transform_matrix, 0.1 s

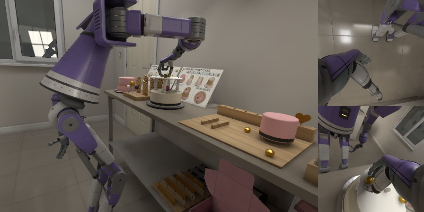R 431 -7 1014, 0 1 -100, -65 76 1, 29, tips 15 25 124, 24 69 125, 6 69 125, -10 40 66. L -192 225 534, -69 -60 -40, -40 -14 90, 96, tips 15 12 123, 21 -106 124, 4 -106 125, -13 -107 122. Base. Camera -232 -890 1079, 56 79 -24, 82 -57 6
right matrix: -0.763 -0.647 -0.003 0.431 -0.647 0.763 0.007 -0.007 -0.002 0.007 -1.000 1.014; gripper: 0.029; thumb: 0.015 0.025 0.124; index: 0.024 0.069 0.125; middle: 0.006 0.069 0.125; ring: -0.010 0.040 0.066
left matrix: 0.605 -0.400 -0.688 -0.192 -0.783 -0.144 -0.605 0.225 0.143 0.905 -0.401 0.534; gripper: 0.096; thumb: 0.015 0.012 0.123; index: 0.021 -0.106 0.124; middle: 0.004 -0.106 0.125; ring: -0.013 -0.107 0.122
base: 0.000 0.000 0.000

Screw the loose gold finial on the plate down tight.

right matrix: -0.765 -0.644 0.001 0.431 -0.644 0.765 0.002 -0.007 -0.002 0.001 -1.000 1.014; gripper: 0.027; thumb: 0.015 0.027 0.124; index: 0.024 0.068 0.125; middle: 0.006 0.067 0.125
left matrix: 0.605 -0.403 -0.687 -0.192 -0.783 -0.145 -0.604 0.225 0.144 0.904 -0.403 0.534
